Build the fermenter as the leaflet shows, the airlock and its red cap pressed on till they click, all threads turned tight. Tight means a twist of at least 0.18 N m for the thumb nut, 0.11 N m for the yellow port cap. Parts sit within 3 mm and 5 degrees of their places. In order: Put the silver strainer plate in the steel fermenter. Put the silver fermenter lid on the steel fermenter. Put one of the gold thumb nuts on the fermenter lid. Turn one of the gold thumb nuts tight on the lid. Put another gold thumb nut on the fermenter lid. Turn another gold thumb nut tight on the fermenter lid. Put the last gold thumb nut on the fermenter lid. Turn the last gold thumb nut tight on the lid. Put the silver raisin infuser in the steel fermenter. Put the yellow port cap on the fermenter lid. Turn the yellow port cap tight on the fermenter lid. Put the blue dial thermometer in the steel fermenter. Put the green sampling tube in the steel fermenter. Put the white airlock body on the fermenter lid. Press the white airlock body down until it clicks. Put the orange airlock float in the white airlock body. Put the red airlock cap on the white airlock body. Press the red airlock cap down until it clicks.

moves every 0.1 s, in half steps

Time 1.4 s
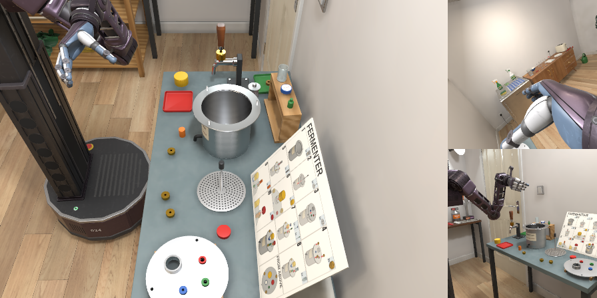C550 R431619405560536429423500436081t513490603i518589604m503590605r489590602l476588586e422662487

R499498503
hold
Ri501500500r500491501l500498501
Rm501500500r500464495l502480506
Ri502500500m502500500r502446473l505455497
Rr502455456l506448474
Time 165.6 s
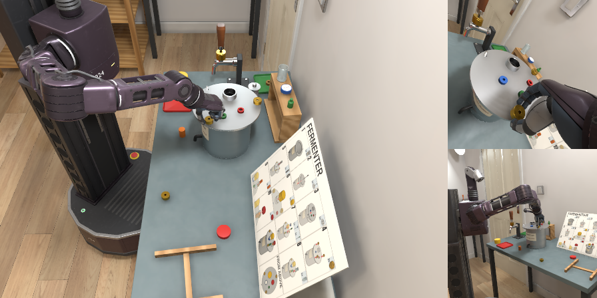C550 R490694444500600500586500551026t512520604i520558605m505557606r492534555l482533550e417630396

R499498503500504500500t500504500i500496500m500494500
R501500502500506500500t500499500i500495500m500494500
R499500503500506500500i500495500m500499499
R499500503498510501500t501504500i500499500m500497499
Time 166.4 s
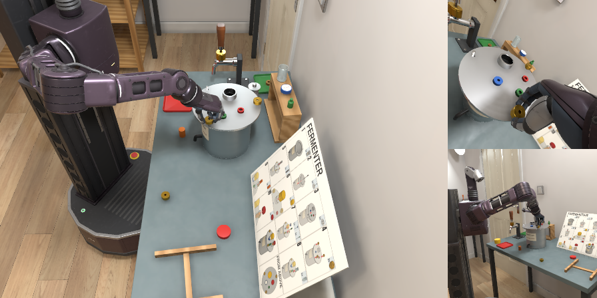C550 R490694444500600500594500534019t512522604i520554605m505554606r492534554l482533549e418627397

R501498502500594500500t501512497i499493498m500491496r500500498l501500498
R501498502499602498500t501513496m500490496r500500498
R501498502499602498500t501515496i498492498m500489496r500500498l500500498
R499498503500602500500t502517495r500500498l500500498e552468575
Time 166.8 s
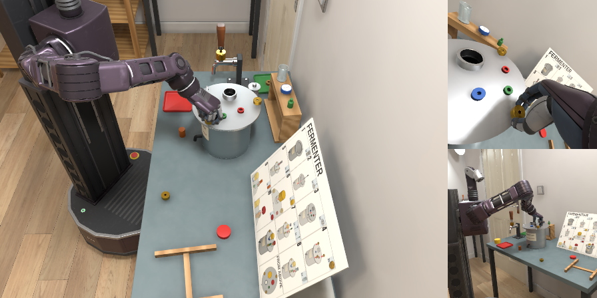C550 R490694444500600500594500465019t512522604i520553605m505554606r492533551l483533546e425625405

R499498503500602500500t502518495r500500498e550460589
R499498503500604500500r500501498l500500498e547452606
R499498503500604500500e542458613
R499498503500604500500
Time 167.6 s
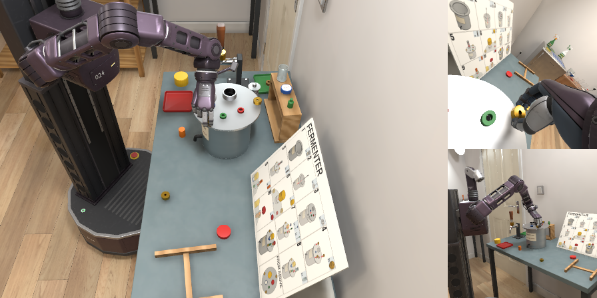C550 R490694444500600500488500401019t512522604i519553605m505554606r491535548l482534543e440616441

R499498503500508500500
Rt502517495r500501499l500501500
hold
R499498503500498500500t501510497i500495498m500493497
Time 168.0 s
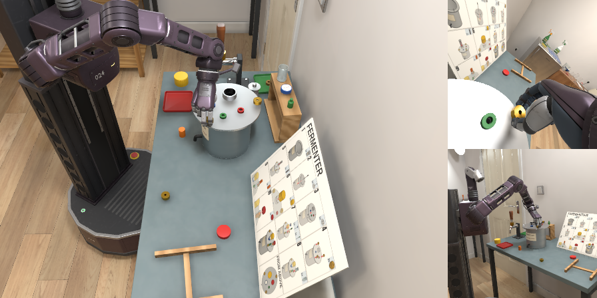C550 R489694444500600500484500401019t512522604i519553605m505554606r491536547l482535543e441616443

R499498503500494500500t500502500i500499500m500499500r500499500l500499500
R499500503500478500500t500498500i500502500m500502500e495498476
R499500503500442500500t500496500i499504500m500504500e485502436
R501500502500410500500t500493500i499508500m500509499r500500501l501500501e472500416
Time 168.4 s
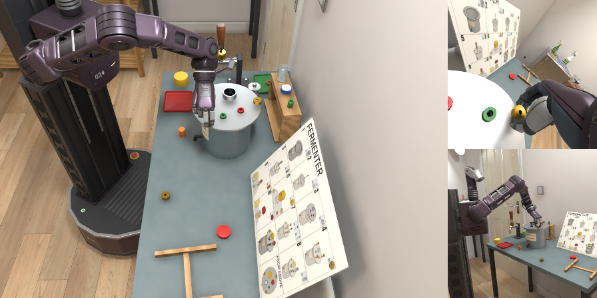C550 R490694444499600500510500400025t512519605i519556605m505557606r491535547l481534543e439616438

R500500500502392499500i500508500r500500502l501498502
R499498503502390499500t501497500i501505500m500505499r500499505l501499504
R498498505500392500500t501500500r500499504e454510405
R500498504500392500500m500499500l500500502e453538389
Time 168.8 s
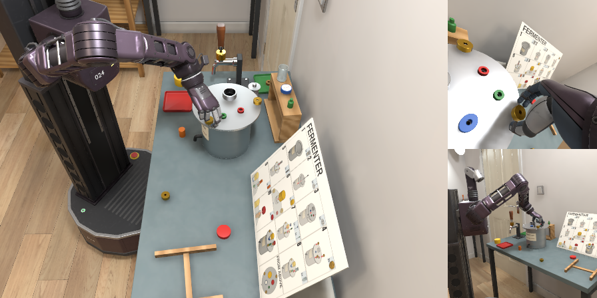C550 R490694444499600500568500427035t512515605i520563605m505563605r492534551l482533546e431615421

R500500500500392500500r500500502l500500501
R500500500500390500500t500501500l500500501
R499500503500392500500r500500502
R499500503502396499500r500500502l500500501
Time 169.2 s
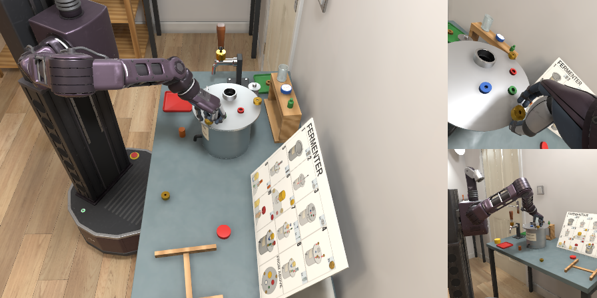C550 R490694444499600499600501502034t513516605i520563605m505562605r492534553l482533548e422622404

R501500502502406499500l500500501
R503500501502416499500r500500502l500500501e484544463
R503498501502438499500l501500501
R501500502500468500500l501500501e497538479
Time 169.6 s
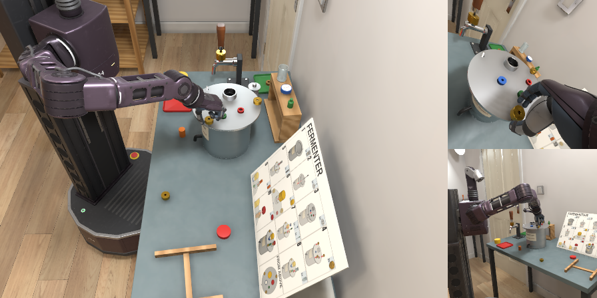C550 R490694444500600500587500550034t513516605i520563605m505562605r492534555l482533549e418629396

R499500503l501500501
Rl500500501
hold
Rt500505500i500495500m500495500
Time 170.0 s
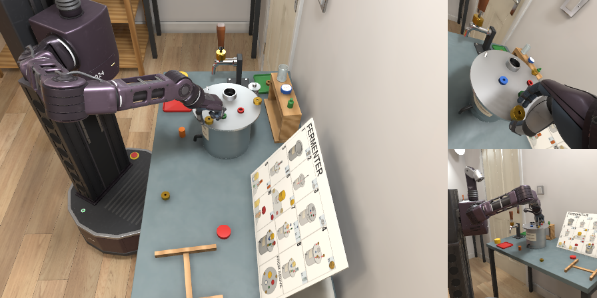C550 R490694444500600500586500551034t513516605i520562605m505562605r492534556l482533550e418631396

hold
R498500501500502500500t500505500i500495500m501495500
Rt500505500i500495500m501495500
R499498503500504500500t500499500i500495500m500495500
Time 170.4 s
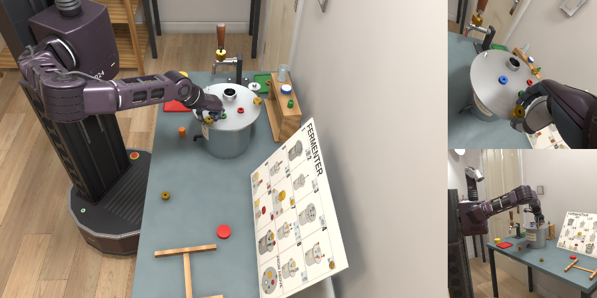C550 R490694444500600500586500550023t513521605i520556605m506556605r492534556l482533550e417631395

Rt500499500i500495500m500495500
R499500503500504500500t500505499i499498499m500498499
R499500503500508500500t501513497i499496498m500496497r500500498l500500499
R498500501499512498500t502519494i499493497m499493496l501500498
